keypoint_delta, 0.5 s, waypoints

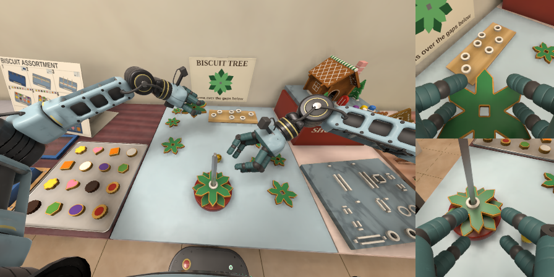R 88 338 229, -76 60 -23, -29 0 96, 35, tips 19 -26 131, 19 25 131, -19 26 131, -19 -25 131. L -40 306 473, 68 60 42, 52 1 -85, 38, tips 19 29 119, 19 -25 118, -19 -40 121, -19 39 121. Base. Head 3 47. Camera 458, 0 73 68, 100 0 0

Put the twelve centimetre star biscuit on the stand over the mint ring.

R535492597502500496499500504t500500500i500500500m500500500r500501500 L504457461504499413554499420t500501501i500500500m500515497r500484496 B500500500 E501500
